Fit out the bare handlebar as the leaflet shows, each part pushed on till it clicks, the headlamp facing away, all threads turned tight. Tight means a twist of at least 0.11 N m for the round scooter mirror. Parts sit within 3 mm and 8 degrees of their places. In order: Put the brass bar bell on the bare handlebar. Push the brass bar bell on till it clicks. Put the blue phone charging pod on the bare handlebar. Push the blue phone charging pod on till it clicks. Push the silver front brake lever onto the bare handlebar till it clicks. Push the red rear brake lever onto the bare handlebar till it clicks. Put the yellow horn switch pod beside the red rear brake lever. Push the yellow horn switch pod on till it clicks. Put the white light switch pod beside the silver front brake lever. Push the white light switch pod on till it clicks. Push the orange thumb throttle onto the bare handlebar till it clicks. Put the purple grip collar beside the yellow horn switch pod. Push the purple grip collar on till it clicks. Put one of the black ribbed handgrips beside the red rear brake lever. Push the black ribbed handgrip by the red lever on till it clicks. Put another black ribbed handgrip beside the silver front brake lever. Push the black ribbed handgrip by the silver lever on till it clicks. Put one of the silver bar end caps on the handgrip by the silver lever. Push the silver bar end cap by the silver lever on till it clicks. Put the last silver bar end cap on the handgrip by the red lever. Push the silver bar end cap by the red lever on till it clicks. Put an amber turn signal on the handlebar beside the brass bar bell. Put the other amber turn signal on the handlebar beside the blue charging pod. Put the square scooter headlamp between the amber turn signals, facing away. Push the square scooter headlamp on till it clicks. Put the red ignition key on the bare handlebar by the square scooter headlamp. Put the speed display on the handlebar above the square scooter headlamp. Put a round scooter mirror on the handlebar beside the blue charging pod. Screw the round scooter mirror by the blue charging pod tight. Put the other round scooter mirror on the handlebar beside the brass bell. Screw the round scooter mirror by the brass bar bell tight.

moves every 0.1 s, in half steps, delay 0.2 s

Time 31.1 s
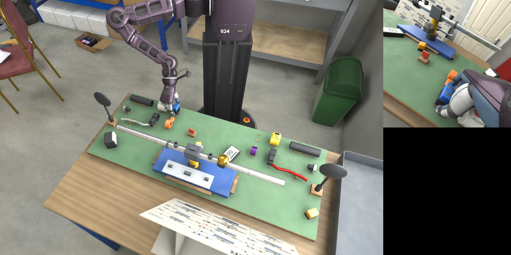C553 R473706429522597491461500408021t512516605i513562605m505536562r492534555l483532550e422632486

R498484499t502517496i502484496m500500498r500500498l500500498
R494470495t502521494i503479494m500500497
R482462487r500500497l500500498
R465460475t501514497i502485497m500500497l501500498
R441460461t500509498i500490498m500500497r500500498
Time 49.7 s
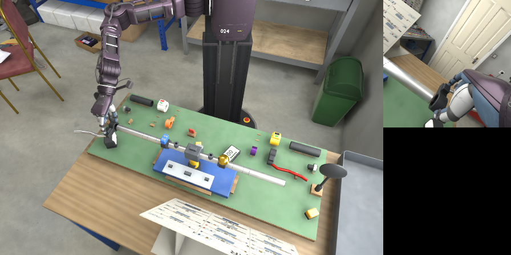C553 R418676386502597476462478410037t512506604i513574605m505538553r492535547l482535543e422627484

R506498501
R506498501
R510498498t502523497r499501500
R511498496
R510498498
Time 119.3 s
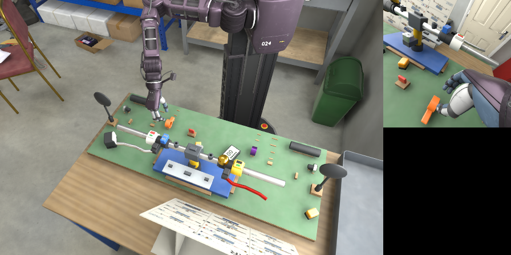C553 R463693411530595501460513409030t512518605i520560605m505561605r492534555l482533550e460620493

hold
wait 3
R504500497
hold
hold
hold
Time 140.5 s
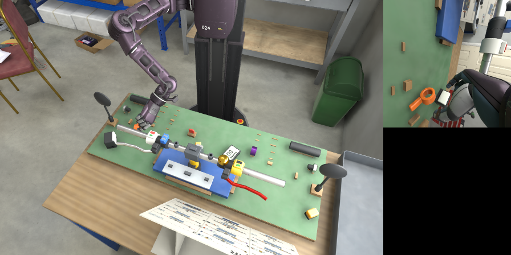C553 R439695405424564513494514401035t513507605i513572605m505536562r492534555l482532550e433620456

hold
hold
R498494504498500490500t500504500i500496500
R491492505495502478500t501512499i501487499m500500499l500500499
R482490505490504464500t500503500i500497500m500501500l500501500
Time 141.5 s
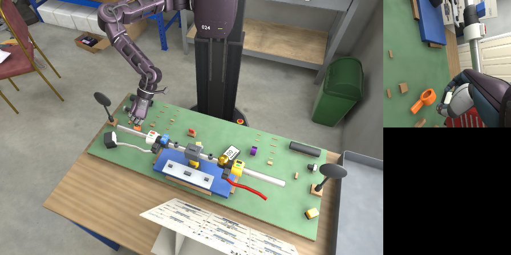C553 R435694406458590508496506400024t513514604i513565605m505536563r492534556l482533550e417620473

R480490506486500440500l500500499
R480494504487498443500
R486502502489498453500
R491508500490498464500
R497508501496500480500
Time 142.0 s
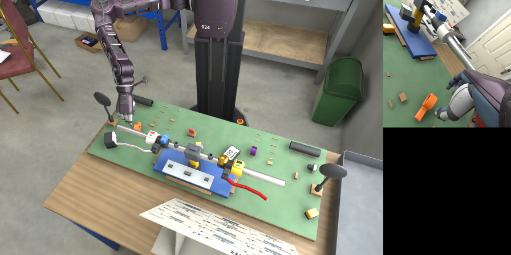C553 R431692406506600498497498400029t512510604i512568605m505536563r492534556l482533550e408623489

hold
R504500502
hold
hold
hold
R504526500497502501500
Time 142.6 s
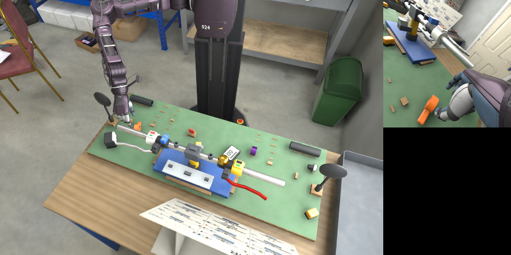C553 R431693406515599496497496400029t512510604i512568605m505536563r492534556l482533550e408624490

R507552499
R509564500e508528479
R507552499
R504530500
hold
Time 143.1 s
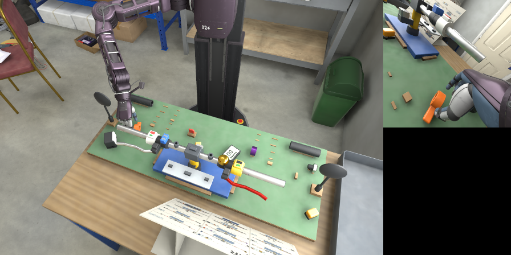C553 R432704406514599495496495400029t512510604i512568605m505536563r492534556l482533550e409628487

hold
hold
hold
R502502501500502500500t500506500i500495500
hold
hold
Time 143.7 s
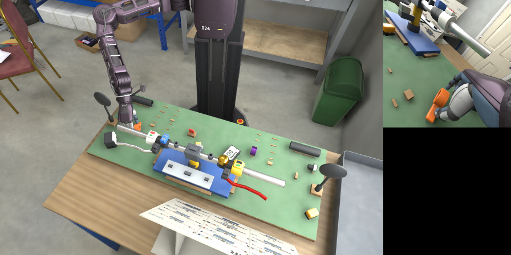C553 R432705406514599495496495400029t512510604i512568605m505536563r492534556l482533550e409629487

R504500502499500502500t500504500i500496500
Rt500504500i500496500
Ri500499500
R502498501t501505499i501494499m500500499r500500499
R502494501t501513497i502486497m500500497r500500497l501501498
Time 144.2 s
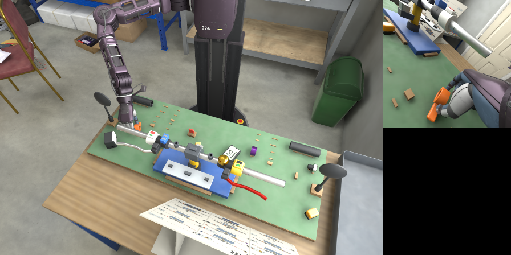C553 R432706406514599494495495400020t512517604i512563605m505536563r492534556l482533550e409630487

R500476500503504499500t502519495i503479495
R498454499504510500500m500500497
R489434495509518500500t502521495i503480495m500500497r500500498l500500498
R481422489512524499500i502481495r500500498
R470420479514526498500t502521494m500500497r500500498l500500498e506456487
R463428471514526498500r500500498l500500498
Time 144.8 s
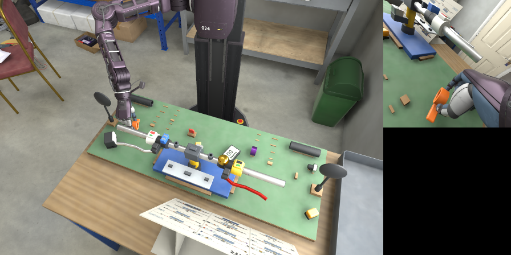C553 R430696405514599497487499401018t513518604i514560605m506537558r492534552l482534547e409624488

R458436458514526498500
R457448451512524497500i503480494m500500498r500500498l500500498
R466458446508518497500
R477468449505512498500
R496480461503508499500m500501498r499501499l500501499
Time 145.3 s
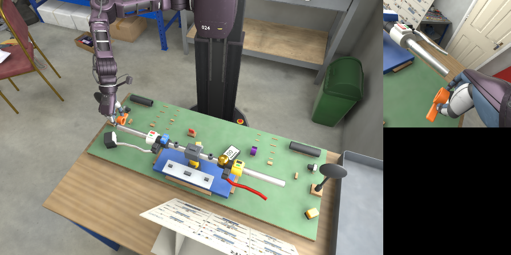C553 R420680396517598506466511407018t513519604i512561605m506537555r492533549l482534544e413617479

R510490474502504501500
R512496488502502501500
R506496496
Rr500501499
hold
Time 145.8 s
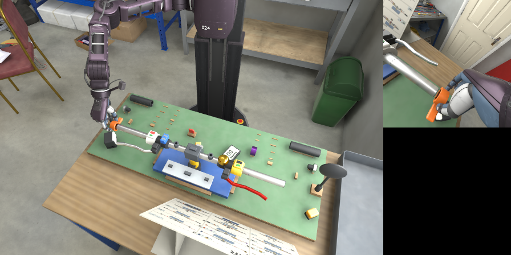C553 R419677388518598508461514409018t513519604i513561605m506538553r491534548l482535543e417617473

hold
R505498503496502500500
R507496503494504499500
R507496503
R506498501
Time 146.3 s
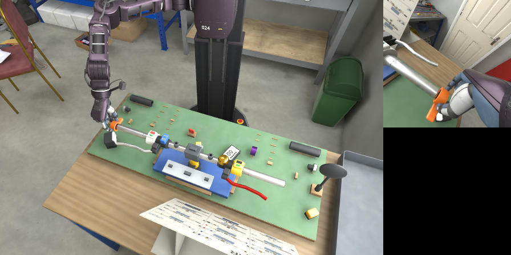C553 R420677388519598505460512409018t513519604i513561605m506538553r492535547l482535543e417617474

R508498497
R511498496
R512498499
R512498499
hold
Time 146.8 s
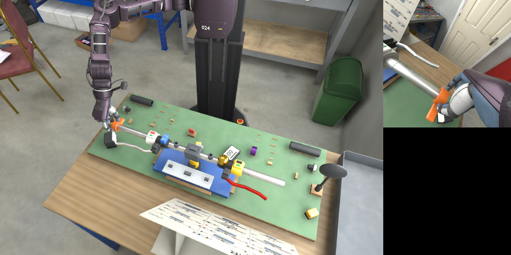C553 R421677388519598505460512409018t513518604i513561605m506538553r492535547l482535543e417617473

hold
hold
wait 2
R527498490501500498500t501517495i502482495r500501499l500501500e511492485
R554498479503500499500t501516496i502484496
R580498467504500500500t501514497i502485497
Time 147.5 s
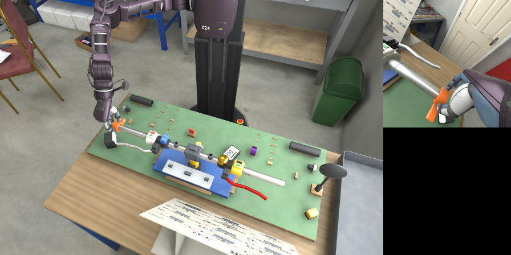C553 R422677387519598505460512409018t513518604i513561605m506538553r492535547l482535543e418616472

R589498462504500500500t501514497i502486497
R589498462504500497500t501513497i502487497
R587498466504500497500e547498452
R570498473i501488497e543492461
R551498482503496499500t501512497e531500472
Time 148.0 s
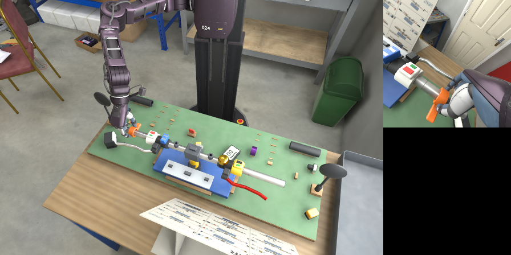C553 R442677379520598508460516410019t513518604i513561605m506538553r492536547l482536543e428615460

R524498491500478496500t501512498e510510489
R507498499497458492500e490524506
R496498503495446491500t500511498
R496498505495442491500
R496498505495446491500
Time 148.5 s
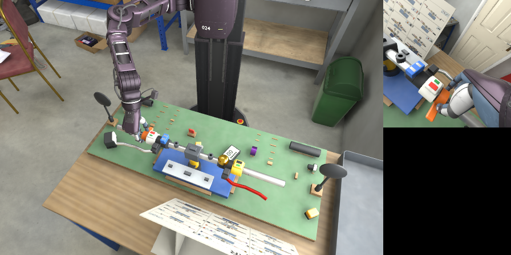C553 R450677375522597512474518405019t514518604i512561605m506538553r492536547l482536543e431617457

R496500505494454493500t494509498
R500500504497472496500
Rt499506499i502488498
hold
R504500506500498500500i502488498
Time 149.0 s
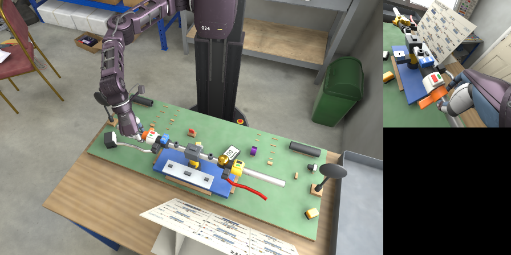C553 R448677375522596517514515402013t515523604i512561605m506538553r492536547l482536543e431625457

hold
Rt497505498
hold
hold
hold
hold
Rt497504499
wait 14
R509500504504536506500
R512500503507570512500e497450505
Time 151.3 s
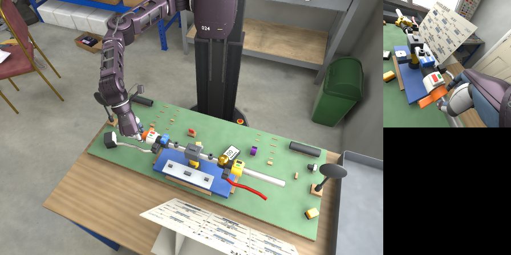C553 R448676375522596517515514402013t516524603i512561605m506538553r492536547l482536543e431625457

R514498504507582514500
R512500503506572512500t501505499
R507500503504560511500t506505499
R504500506504554511500t509505499
R501500507504552511500t511505499
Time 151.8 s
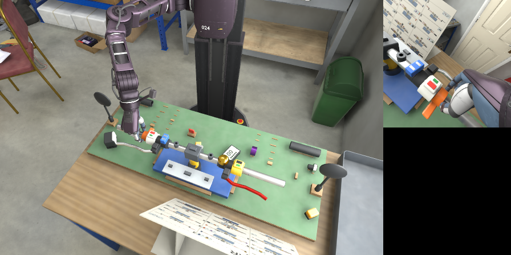C553 R449676375522597511467518407012t508524603i513560605m506538553r492536547l482536543e432616457

R502500505506546507500
R505500498512520499500t504507499i501491498
R507502490520494490500
R506504492524488487500t505507499i501491498
R506506496524494487500t506505500i501495499
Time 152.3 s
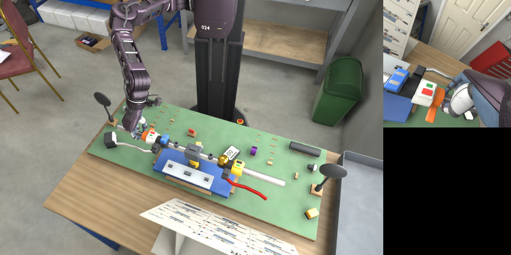C553 R448676376521597511436522426007t508526602i513554604m506538553r492536547l482536543e438614453

R507506499517500492500t506504500i500497500m500500501r500500501l500499501
Rt506505499i500496499m500500502r500500502
Rt507506499i501494499
R508504502t507508499i501493498
Rm500500499r500500499
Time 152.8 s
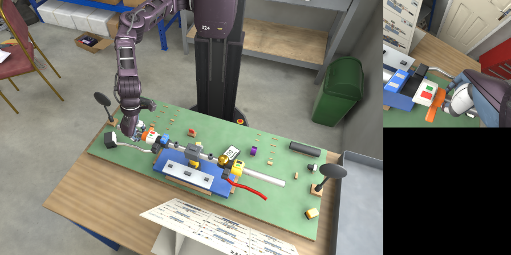C553 R448677375527593525442537427007t507526603i513554605m506537554r492536548l481535544e443618449

R512504499500496500500l501500499
R518504495497486496500t507507499i501494499
R526504492497480492500t507505499i501495499
R536504488495476491500t507503500i500497500
R540504486499492497500t508502500i501497499m500500502r500500501l500500501
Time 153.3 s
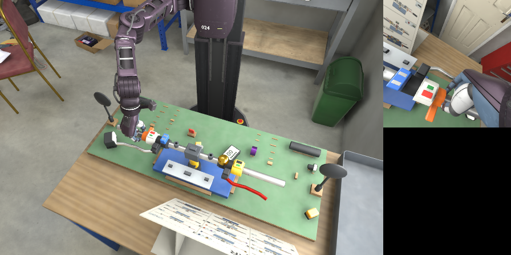C553 R449677375528592526448537423007t507526603i513554605m506537553r492536548l482535543e443619449

R539504488503520508500t506500501i501497500m500500503r500499502l500500502e529492485
R536504488503526508500i501498500m500499504r500499503l500499503e526486488
R535504488500502500500r500499503e511498496
R532506489497484492500t509498501m500500502l500499502
Ri501497499m500500502r500500502
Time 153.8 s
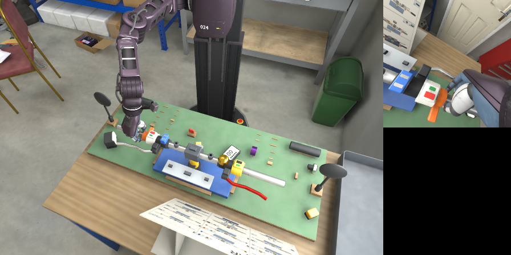C553 R450677375527593525442536427007t503527603i512557606m506537557r492535550l482534545e446618448

R524506491497490496500t508497501l501500502
R512506497497490496500m500500502r500500502
R504504500t507502500i501494499
Rt507508499i502489498m500500499r500500499l500500499
R510504498499496497500t507510498i502488497m500500497r500500498l500500498
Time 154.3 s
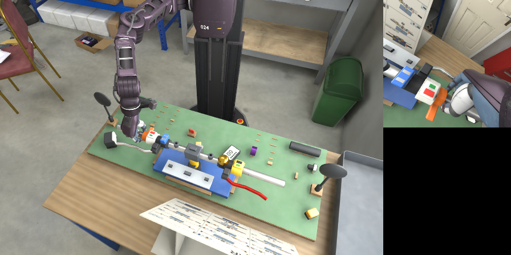C553 R449677375527593526450537422009t507525603i512556605m506536559r492535553l482533548e444618448

hold
Rt506509498i502491498m500500497r500500498l500500498
R512502499t504506499i501494499
R502500501498488495500t501502500i500498500m500500501r500501500l501500500
R495496502495478491500t500499500i500501500r500500501l500500501
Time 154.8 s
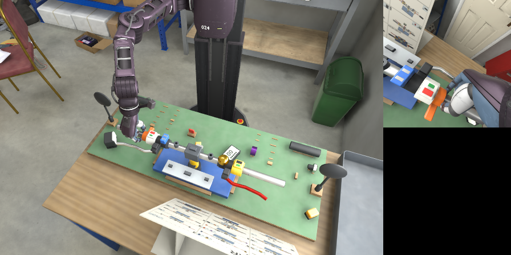C553 R449677375528592527452537421008t508525603i513554605m506536556r492535551l482533546e443618449

R490480498496482494500t499497500i500503500
R487464494t499496500i500504500
R490450493500498500500
R494446495t502497500i500502500m500500503r500500502l500500501
R501446503t504497500i500502500m500500504r500499502l501499502
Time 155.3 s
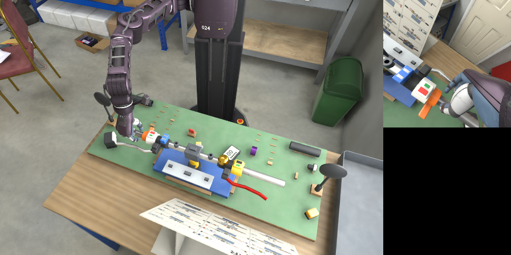C553 R446673374529592528462538415013t508522604i513558605m506536557r492535551l482533546e441619450

R509450509r500499503
R510448511t503499501m499500502r500500502l500499502
R511452510m499500502r500500502
R510468507l500500501
Rt501500500
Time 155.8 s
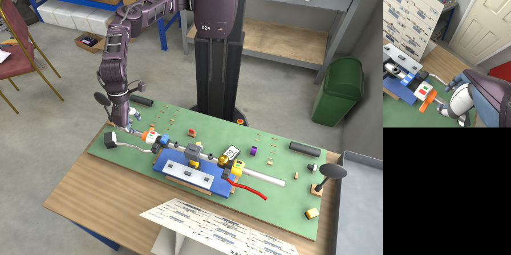C553 R447658375529592528462538415017t512518604i513560605m505536562r492534555l482532549e442612451

Rl500501501
R502498501
hold
hold
B502503503
B506511511
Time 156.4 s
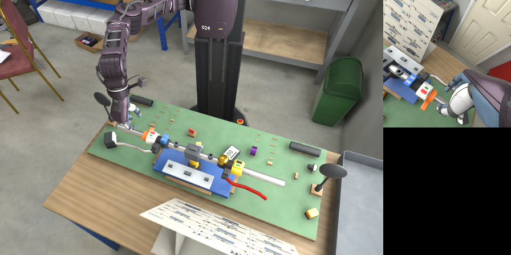C553 R447657376529592528462538415017t513518604i513560605m505536562r492534555l482533550e442611451

R504500500 B512523523
B518536535
B523546545
B526554553
B528557557
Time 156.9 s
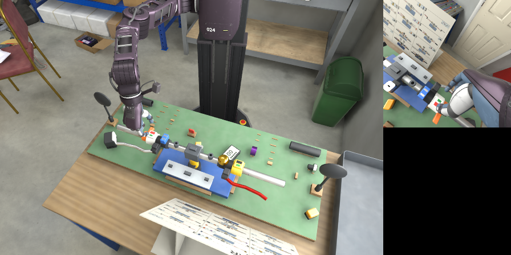C553 R468657363527592530469538413017t513518604i513560605m505536562r492534555l482533550e461611434

B528558557
B527555555
B524550550
B521542542
B516532531
